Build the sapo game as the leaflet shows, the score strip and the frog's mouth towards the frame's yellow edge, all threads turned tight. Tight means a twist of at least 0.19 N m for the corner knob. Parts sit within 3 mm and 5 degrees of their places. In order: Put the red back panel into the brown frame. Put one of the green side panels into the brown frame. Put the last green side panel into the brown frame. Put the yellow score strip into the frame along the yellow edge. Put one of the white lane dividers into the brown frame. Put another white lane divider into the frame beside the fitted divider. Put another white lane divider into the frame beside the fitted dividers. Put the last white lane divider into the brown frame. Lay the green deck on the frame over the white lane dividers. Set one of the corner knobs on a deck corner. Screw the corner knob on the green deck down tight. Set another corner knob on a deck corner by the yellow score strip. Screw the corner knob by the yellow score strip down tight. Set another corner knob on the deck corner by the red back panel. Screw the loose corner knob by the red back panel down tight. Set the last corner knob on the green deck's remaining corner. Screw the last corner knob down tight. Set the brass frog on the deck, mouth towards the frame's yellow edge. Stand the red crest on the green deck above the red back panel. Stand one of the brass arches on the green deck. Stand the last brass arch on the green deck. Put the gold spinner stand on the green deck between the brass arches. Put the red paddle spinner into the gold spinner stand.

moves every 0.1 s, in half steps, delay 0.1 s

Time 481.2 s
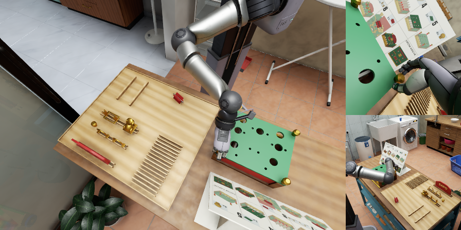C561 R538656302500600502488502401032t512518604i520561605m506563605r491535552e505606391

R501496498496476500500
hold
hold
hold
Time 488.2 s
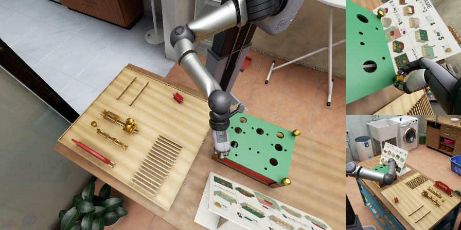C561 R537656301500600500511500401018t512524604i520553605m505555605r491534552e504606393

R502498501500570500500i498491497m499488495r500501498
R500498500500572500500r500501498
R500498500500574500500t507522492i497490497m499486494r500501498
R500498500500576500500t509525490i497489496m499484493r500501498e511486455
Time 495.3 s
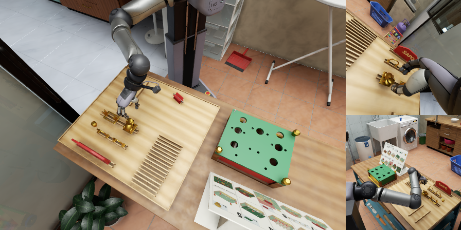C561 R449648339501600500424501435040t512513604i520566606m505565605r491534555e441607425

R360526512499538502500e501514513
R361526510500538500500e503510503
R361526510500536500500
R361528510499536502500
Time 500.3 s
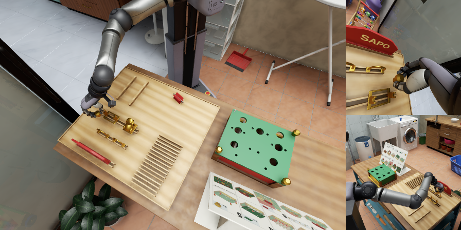C561 R416654341500600500406500465018t512522604i521551606m505553605r491536547e441607426

R654490506500478500500
R656492507501478498500
R656492507501478498500
R656492507501478498500e507484464
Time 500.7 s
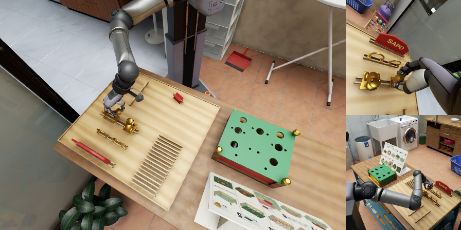C561 R440652342499600500411499454018t512522604i521551606m505553605r491536547e441608427

R656492507501476498500e510476452
R655492504501476498500e514468441
R654492506503476499500
R654492506500478500500
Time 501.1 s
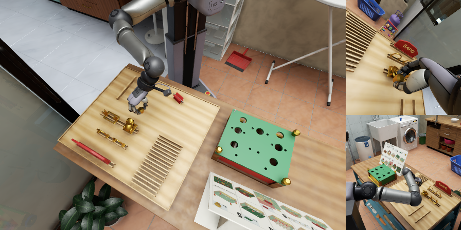C561 R461651342499600500416499445018t512522604i521551606m505553605r491536547e442605420

R654490506500478500500
R650490507500478500500
R647490508502478501500
R646492510502480501500e615358397
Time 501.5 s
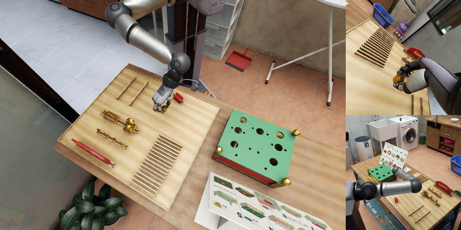C561 R488650343499600499425499434018t512522604i521551606m505553605r491536547e448588405

R651494509503480499500e625398409
R655494509503478499500e629430423
R658494508503478499500e629452434
R658494508501476498500e629466445
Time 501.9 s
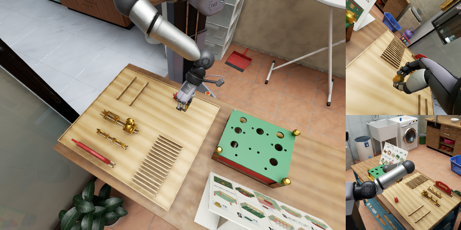C561 R510648344499600500433499426018t512522604i521551606m505553605r491536547e466568390

R657494510501476498500
R655492509501476498500
R653492508501478498500
R649494509501478498500
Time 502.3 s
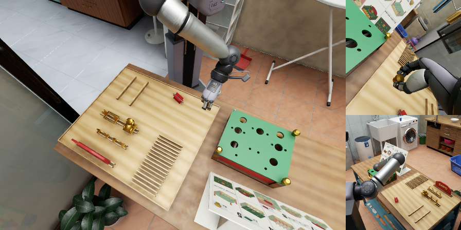C561 R534648344499600500443499418018t512522604i521551606m505553605r491536547e487563382

R641500508501480498500
R607516507501484498500
R571530506
R535528505500494500500
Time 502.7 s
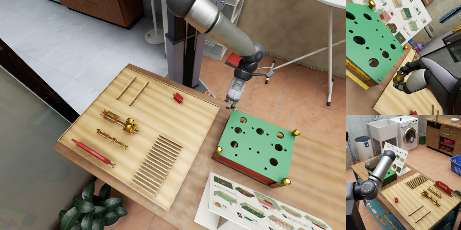C561 R556648345499600500452500413018t512522604i521551606m505553605r491536547e505563379

hold
R506506502498498499500
hold
R501498503
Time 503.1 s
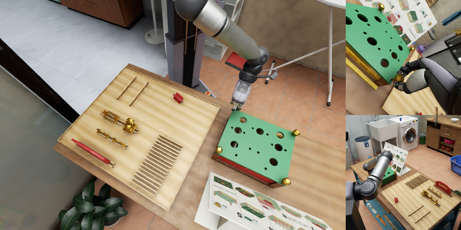C561 R560651345499600501454500411018t512522604i521551606m505553605r491536547e509566379

hold
R501498503
R504502500
R508508497
R508508497
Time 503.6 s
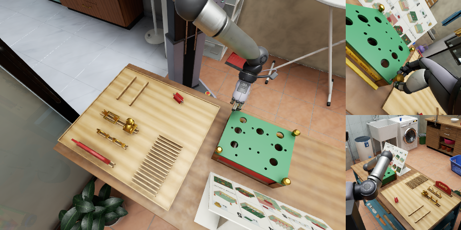C561 R560652345500600500454500411018t512522604i521551606m505553605r491536547e509566379

hold
hold
hold
hold
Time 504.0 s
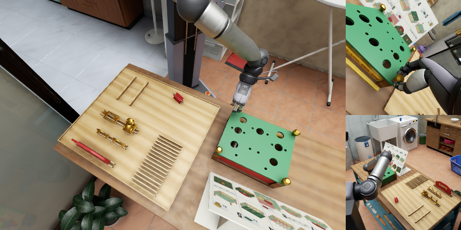C561 R561653345500600500454500411018t512522604i521551606m505553605r491536547e511567379

hold
hold
R501496503
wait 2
R499498502t503518495
R499500502
R499504502
R501508503
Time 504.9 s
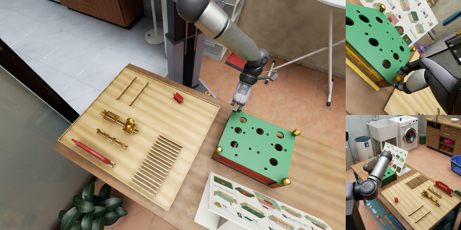C561 R561653345500600500454500411018t513522604i521551606m505553605r491536547e510567379

R501510503
R501510503
R501508503
hold
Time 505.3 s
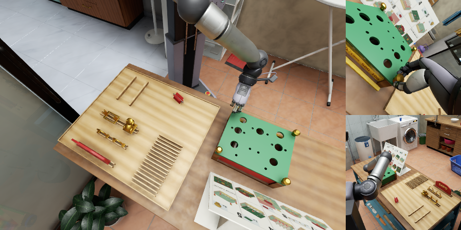C561 R561655345500600500454500411018t513522604i521551606m505553605r491536547e511568378

hold
R501498503
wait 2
R501498503500516500500t502517495i498491497m500493497
R501498503500538500500t502516496i498492498m500494498
